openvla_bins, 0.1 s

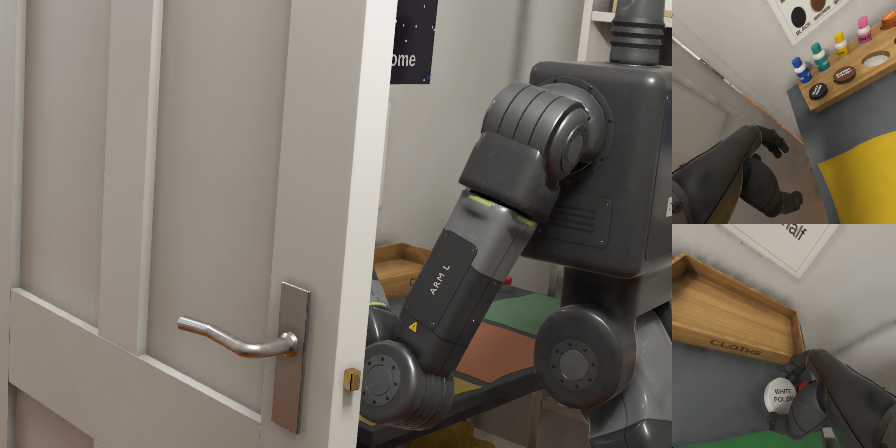R 278 86 2083, -8 98 20, -39 -22 90, 46, tips 15 15 124, 24 76 125, 6 77 125, -10 42 56, -22 42 51. L -124 123 1516, -8 98 20, 84 18 -51, 57, tips 15 -11 124, 24 -83 125, 6 -83 126, -10 -40 66, -21 -39 60. Base. Camera 537, 8 -98 -20

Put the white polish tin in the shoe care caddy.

126 120 123 128 125 128 83 128 128 128 128 128 128 128 128 128 128 128 128 128 128 128 128 128 128 128 128 128 151 128 128 128 128 128 128 128 128 128 128 128 128 128 128 128 128 128 128
